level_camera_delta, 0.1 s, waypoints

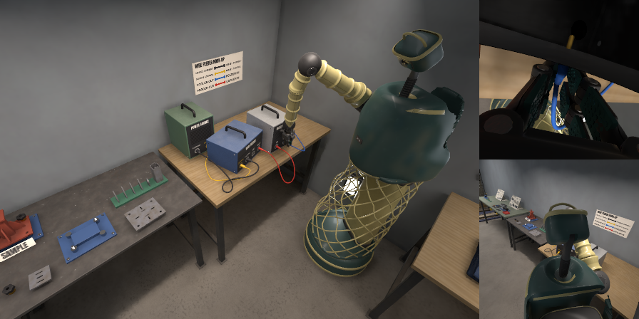R 387 1053 1463, 15 93 34, 71 -34 62, 15. Base. Camera 1124, 1 64 77, 100 -1 0

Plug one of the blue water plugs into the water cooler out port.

R501500499501500500517 B499500499
